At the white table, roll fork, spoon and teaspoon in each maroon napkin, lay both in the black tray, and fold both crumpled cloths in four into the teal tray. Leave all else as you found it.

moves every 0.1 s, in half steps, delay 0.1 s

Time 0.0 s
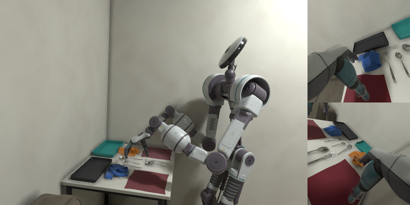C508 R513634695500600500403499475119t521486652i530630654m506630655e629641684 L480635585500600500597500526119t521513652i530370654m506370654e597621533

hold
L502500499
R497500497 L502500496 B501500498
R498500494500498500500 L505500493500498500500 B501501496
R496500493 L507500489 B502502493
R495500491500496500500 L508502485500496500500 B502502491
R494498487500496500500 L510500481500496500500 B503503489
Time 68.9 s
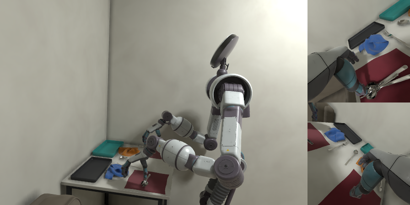C508 R504642666500600500402500482095t522500653i530616655m506615654e629639685 L481655554500600500599500487101t521501653i530381655m506380654e590602469

R484514450500504500500t500505500i500495500m500495500e487500500 L489502491500504500500t500495500i500505500m500505500
R483510449t500505500m500495500e485500495 L488500492501504502500t500496500i500507500m500505500
R484514450t500505500i500496500m500495500e484500500 L492504494500504500500t500495500i500507500m500505500
R483510449498502501500t500505500i500495500m500495500e482500494 L492500494500504500500t500495500i500506500m500505500
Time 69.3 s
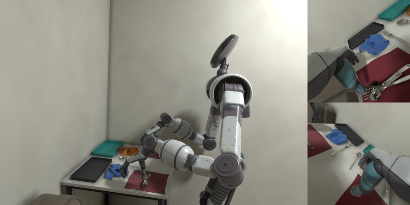C508 R501645656500600500401500484083t522506653i530611655m506609654e626639684 L478655552500600500599500484089t521496653i530388654m506386654e589600468

R484512450t500504500i500495500m500495500e480498501 L492500494500506500500t500495500i500505500m500505500
R483514449498502501500t500504500i500495500m500496500e476496512 L492502494500506500500t500495500i500505500m500505500
R483512449500502500500t500504500i500495500m500496500e473494518 L492502494500504500500t500495500i500505500m500505500
R483512449500502500500t500504500i500495500m500496500e473496502 L493502495500504500500t500495500i500505500m500505500
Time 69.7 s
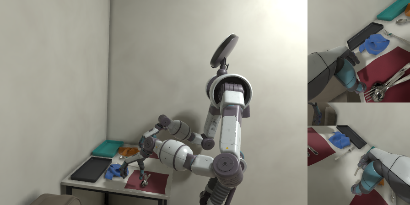C508 R497647645500600500401500486072t522511653i530605655m506604654e621639686 L477656551500600500598500480077t521490653i530394654m506392654e588599467

R483512449498502501500t500504500i500495500m500495500e473498496 L493502495501504502500t500496500i500505500m500505500
R484514448498502501500t500504500i500495500m500496500e477500488 L495502494501506502500t500496500i500505500m500505500
R483512446500502500500t500504500i500495500m500495500e472498495 L495502494500506500500t500496500i500505500m500505500
R482510445500502500500t500504500i500495500e464492504 L495500497500504500500t500496500i500504500m500505500
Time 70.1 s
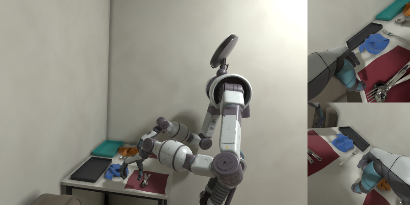C508 R494650634500600500401500488062t522516653i530599655m506599655e615638684 L476656549500600500597500476066t521485653i529400654m506398654e587597466

R482514447500502500500t500504500i500495500m500496500e464490510 L496504498500504500500t500496500i500505500m500505500
R483514449498502501500t500504500i500496500m500496500e468496496 L496504498500504500500t500496500i500504500m500505500
R483512446498502501500t500504500i500496500m500495500e465496493 L495502497500506500500t500496500i500504500m500505500
R485514445t500504500i500496500e460492500 L497504497t500496500i500504500m500505500
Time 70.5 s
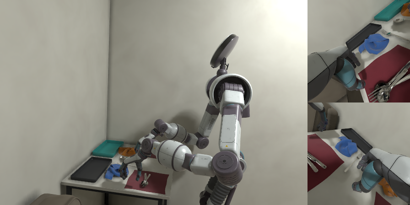C508 R490653623500600500401500489053t522520653i530593655m506593654e608637684 L475657549500600500596500473056t521481653i529405654m506404654e587596465

R480510446498502501500t500504500i500495500m500496500e451486507 L496500495501504502500t500496500i500504500m500505500
R482512445500504500500t500504500m500496500e446482514 L499504498500506500500t500496500i500504500m500505500
R482514445t500504500i500496500m500495500e449484504 L499506498t500496500i500504500m500505500
R482510445498502501500t500504500i500496500e447480503 L497504500500504500500t500496500i500504500m500505500
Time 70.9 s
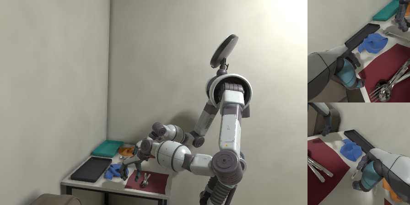C508 R486655610500600501400500492042t522525653i529588655m506587654e597634685 L474657549500600500595500470045t521476653i529411654m506411654e586595464

R482514445t500504500i500495500m500496500e455486494 L499508498502506499500t500496500i500504500m500505500
R483512449498502501500t499504500m500497500e466492476 Lt500496500i500504500m500505500
R484512450t499504500i500497500m500496500e479500463 L499504498500504500500t500496500i500504500m500504500
R488506461500502500500t500505500 L500502500t500496500i500504500
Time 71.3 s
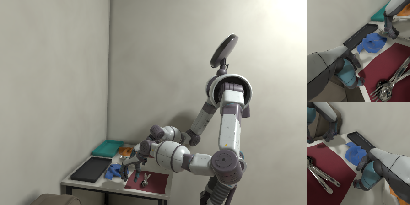C508 R483658600500600500400500493034t521529653i529583655m506584654e589632681 L474658548500600500594500467036t522472653i529415654m506416654e585594464

R491506471t500502500m500499500 L502504499500502500500t500496500
R495504485t501506499i500495499m500498499 Lt500496500
R499502496t500501500i501500500m499500500 Lm500502500
Rt500502500i500499500m500499500 Lt500499500m499500500
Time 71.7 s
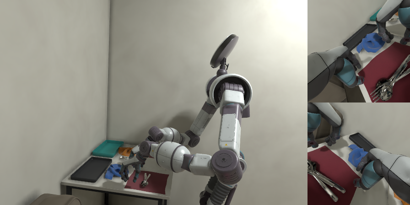C508 R481659597500600500400500494027t522534653i530581654m506582654e588632677 L474659548500600500594500466029t522467653i529418654m506418654e585594464

Ri500502500m500501500 Lt500499500
R502504499i500501500 L500504500m500499500
R502524499 L500524500
R500544500 L501542502
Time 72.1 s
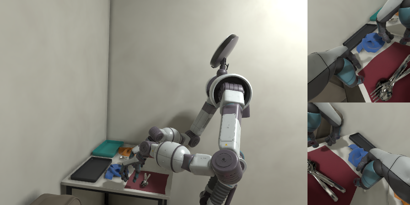C508 R481660596500600500400500493028t522534653i530582654m506582654e588632677 L474660548500600500594500466029t522467653i529418654m506417654e586595464

R500544500 L501544502
R498528501 L500530500
R500512500 L500514500
R500506500
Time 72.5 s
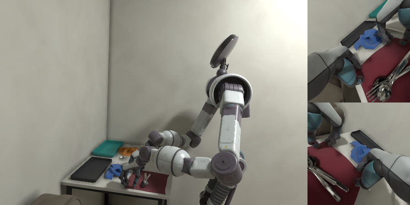C508 R481667597500600500400500493028t522534653i530582654m506583654e590633677 L474667548500600500594500466029t522467653i529418654m506417654e587597466

hold
hold
R500504500 L500504500
R500508500 L500508500
hold
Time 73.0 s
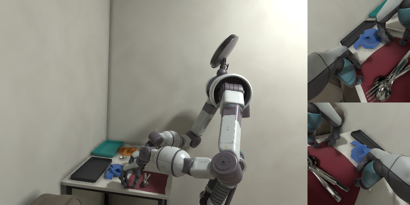C508 R481668596500600500400500493028t522534653i530582654m506583654e591633677 L474668548500600500594500466029t522467653i529418654m506417654e587598466

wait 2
R500504500
R500506500 Lt499500500i501500500
Li501500501
Rt500499500
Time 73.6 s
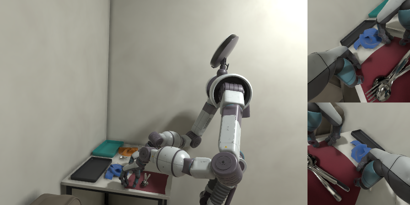C508 R482668596500600500400500494027t522534653i530582654m506583654e591633677 L474668549500600500594500466029t521466653i530418654m506417654e587598467

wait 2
Rt500501500i500499500m500499500 Lt500498500i500501500m500501500
Rt500502500m500500501 Lt500497500i500503500
Rt501508498i500496499m500498499 Lt501494499i500505499m500502500
Rt501513497i500492498m500496499 Lt501491498i500507498m500503499
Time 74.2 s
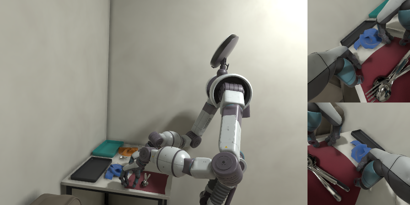C508 R482668596500600500400500494026t521535653i530581654m506582654e591633677 L474667549500600500594500466026t521465653i530420655m506418654e587598466

Rt501515496i500491497m500495498 Lt501491498i500506498m500504499
Rt501511497i500493498
Rt501508498i500495499m500497499 Lt500494498i500504499
Rm500498500 Lt500492498i499506499m500503499
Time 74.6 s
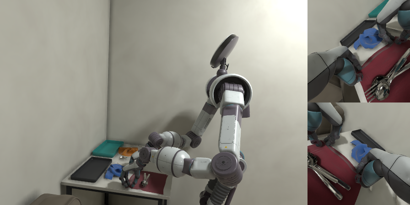C508 R482669596500600500400500493005t523550649i530572652m506577652e591633677 L474668548500600500594500466012t523456651i530426653m506422653e587598466

Ri500497500m500498500 Lt500492497m500503499
Rt500503500i500497500m500497500 Lt500493498i500505499m500503499
Lt500495499i500504499m500503500
R500502500m500498500 Lt500497500i500503499m500502500
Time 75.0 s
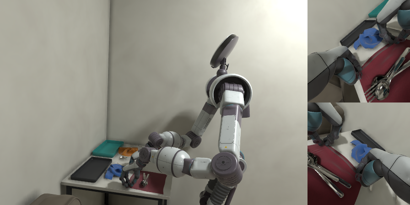C508 R481669596500600500400500493000t523552649i530570652m506575652e591633677 L474668548500600500594500466001t522450649i530431652m506425652e587598467

Rt499502500m500498501 Lt500496499i500504499m500502500
Rt499501500 Lt500496499m500502500
Rt499503499i500496499m500498500 Li500505499
Rt500504499i500495499m500498499 Lt501494499i500506499m500502500
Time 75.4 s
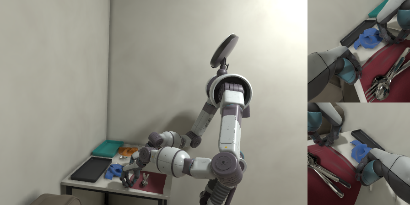C508 R481669596500600500400500494000t523553650i530569652m506572653e591633677 L474668548500600500594500466000t522449650i530431653m506428653e587598467

Rt500505498m500498499 Li500507498
Rt500506498i499495498 Lt501493498m500502500
Rt500507498i499494498m500498500 Lt501492497i499508497m500503499
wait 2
Ri500493498m500498500 Lm500501500
Rt501507497
hold
Ri500493498
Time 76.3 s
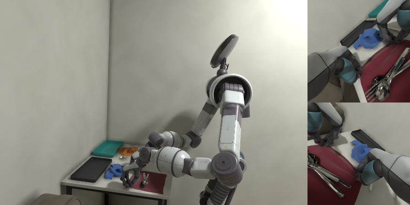C508 R481668596500600500400500494000t522554650i530568653m506569653e591633677 L474668549500600500594500466000t522448650i529431653m506431652e587598467

Lt501492497
Rt500507498m500498499
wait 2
R501498502i500493497 L500496497
R503490500t501508497 L502490499
R503484500 L502486499
R503482500i499493498m500499500 L504484499
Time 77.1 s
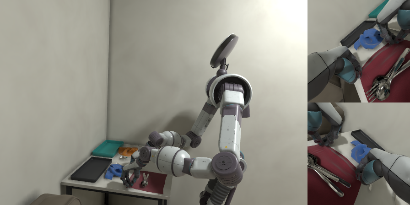C508 R482667596500600500400500494000t521555650i530568653m506567652e591633677 L474666548500600500594500466000t522448650i529431653m506432652e587597466

R506482500t502507498 L507482499
R509480498m500499500e497498505 L510480499
R510480497t500493503i500501501m500501502e497498505 L510478499
R509482498t500496503i500498501m500499502 L509480498
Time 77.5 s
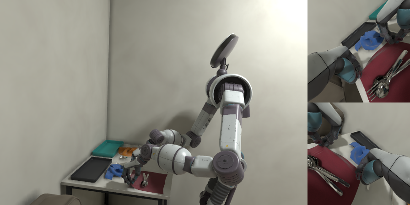C508 R483663596500600500400500493000t521554651i530568654m506567653e590633678 L476662548500600500594500466000t522448650i529431653m506432652e588595464

R504488499m500498502 L507488499
Rt500501501i500496500m500497500
Rt501505498i500495498m500498499
Rt502513496i500491497m500496498
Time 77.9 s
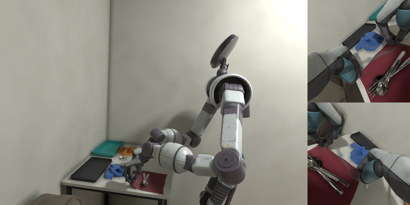C508 R484661596500600500400500493000t521551653i530566655m506565654e590633678 L477660548500600500594500466000t522448650i529431653m506432652e588594463

Rt502516494i499489496m500495498
R500500500t502510497i499493497m500497499 L500500500
Rt501506498i500495498m500500499
R497500500t501501499i501498499m500501500
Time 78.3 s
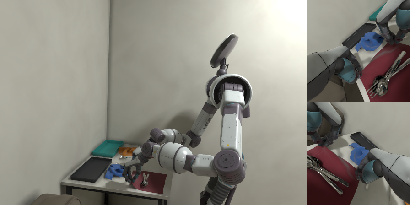C508 R484661596500600500400500493000t521553652i529566654m506563653e590633678 L477660548500600500594500466000t522448650i529431653m506432652e588594463

R494502500500502500500t500493500i501504500m500506501
R494502500t500495500i500502500m500503501
R496502498500502500500t500493501i500505501m500506501
R496502498
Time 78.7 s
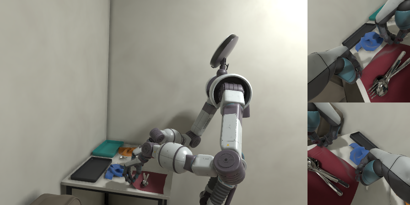C508 R483661596500600500400500495000t520548652i530569655m506568654e590633677 L477660548500600500594500466000t522448650i529431653m506432652e588594463

R494502500500502500500t501494500i500506500m500506500
R494502500t501498500i500501499m500501500
R494502500500502500500t501497500i499503499m500504500
Rm500502500
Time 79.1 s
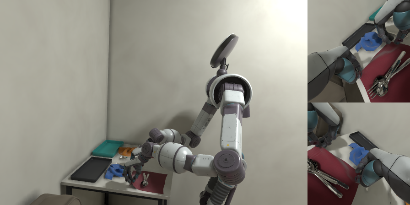C508 R482662596500600500400500496009t521543653i530572654m506572654e589633676 L477660548500600500594500466000t522448650i529431653m506432652e588594463

R497502500500502500500t500495500i500505500m500505500
R496502498t500492500i500507500m500507500
R493514498t500490500i500510500m500510500
R492530499t500489500i500511500m500511500
